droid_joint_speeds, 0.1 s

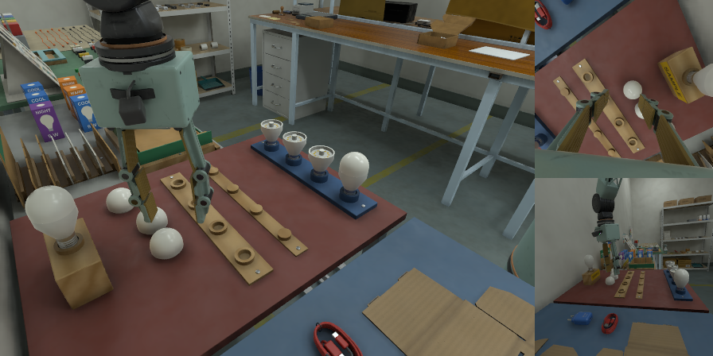R joints 38 43 93 -1 45 -87, 682 -509 93, -2 0 -100, 77 -64 -2, 75. Torso joints 115. Base. Camera 813 -87 436, -51 -65 -57, -79 61 0

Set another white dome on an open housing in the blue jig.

[-0.02, 0.11, -0.11, 0.00, 0.00, 0.02, 0.57, 0.000, 0.000, 0.000, 0.00]
